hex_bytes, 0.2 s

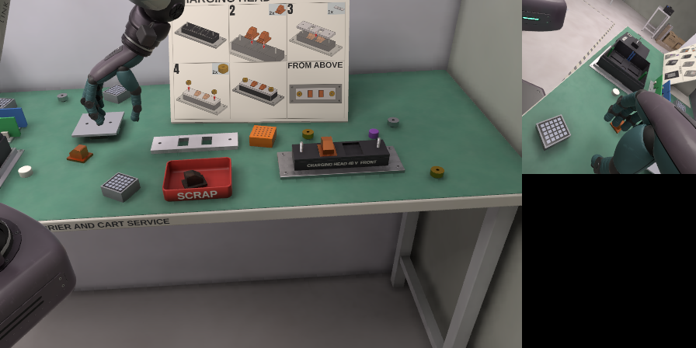R -294 444 807, -1 99 -12, -99 -3 -14, 50, tips 15 14 124, 21 79 125, 4 80 125, -13 79 122, -27 81 110. Base. Camera 572, -2 59 81, 100 4 0

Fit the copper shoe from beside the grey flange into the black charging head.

69D96D7ED87C81E3B5796800800800800800800800800800800800800800800800800800800
